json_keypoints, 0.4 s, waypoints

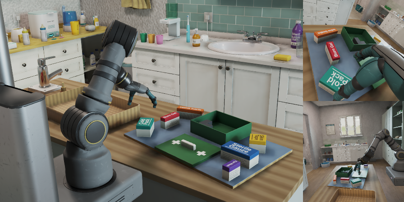R 490 163 138, 29 15 -94, 47 -89 0, 81, tips 13 -10 103, 18 89 104, 3 90 105. Base. Camera -587 -741 657, 74 58 -34, 61 -79 -3
{"arm": {"points": [454.7, 144.4, 251.0, 466.2, 207.1, 137.6, 513.0, 118.1, 137.7], "thumb": [12.6, -10.3, 103.3], "index": [17.8, 89.0, 104.3], "middle": [3.4, 89.6, 105.3]}, "base": [0.0, 0.0, 0.000]}

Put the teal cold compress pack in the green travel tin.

{"arm": {"points": [461.6, 142.3, 216.2, 474.1, 203.1, 102.8, 518.9, 117.9, 102.9], "thumb": [12.7, 1.2, 105.9], "index": [17.8, 80.6, 106.3], "middle": [3.4, 84.3, 105.3]}}
